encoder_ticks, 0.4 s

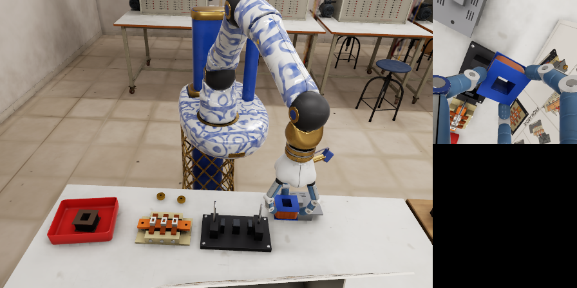R joints -1 34 9 85 -5 62 25, 573 69 170, 0 0 -100, 97 -23 0, 57, tips 0 -34 146, 33 18 146, -33 18 146. Torso joints 573. Base. Camera 1026 -203 703, -79 16 -59, 18 98 3
2032,2432,2149,3015,1987,2750,2329,57,0,-34,146,33,18,146,-33,18,146,573,0,0,2048

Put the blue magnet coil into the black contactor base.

2149,2337,2135,3149,2008,2716,2193,43,0,-22,142,10,10,139,-10,10,138,573,0,0,2048
